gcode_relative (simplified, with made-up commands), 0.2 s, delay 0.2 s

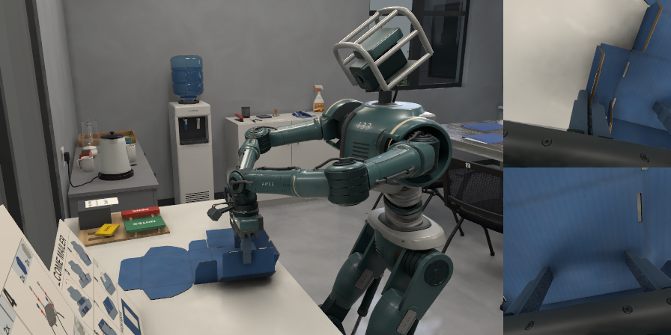R 466 -38 15, -1 0 -100, 0 -100 0, 100. L 488 165 93, 0 8 -100, 0 -100 -8, 2. Base. Camera 696 1235 635, -20 -94 -26, -98 21 -2

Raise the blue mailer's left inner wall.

T1 G91 G1 X0.0 Y0.0 Z0.0 A0.0 B0.0 C0.0 S100.4
T2 G91 G1 X0.1 Y-14.5 Z7.1 A2.1 B-0.2 C0.1 S0.0
